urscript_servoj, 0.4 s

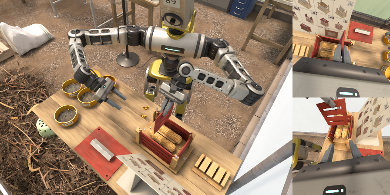R joints 93 72 -90 107 -43 59 -61, 425 -176 290, 8 81 -57, 100 -10 0, 48. L joints 90 31 -73 122 -115 89 63, 438 26 308, 55 -25 -80, -42 -91 0, 6. Torso joints 441. Base. Camera 916 61 1012, -60 -14 -79, -25 97 1
servoj([1.6151, 1.2479, -1.5723, 1.8727, -0.7428, 1.0213, -1.0724]) # right
rq_move(143) # right
servoj([1.5712, 0.5333, -1.2763, 2.1243, -2.0009, 1.5458, 1.1054]) # left
rq_move(242) # left
set_torso([0.441])
set_base([0.000, 0.000, 0.0000])

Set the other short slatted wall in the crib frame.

servoj([1.6173, 1.2471, -1.5715, 1.8733, -0.7430, 1.0221, -1.0694]) # right
servoj([1.5898, 0.2839, -1.3305, 2.0576, -2.0773, 1.6043, 1.2747]) # left
rq_move(255) # left
set_torso([0.440])
set_base([0.000, 0.000, 0.0001])
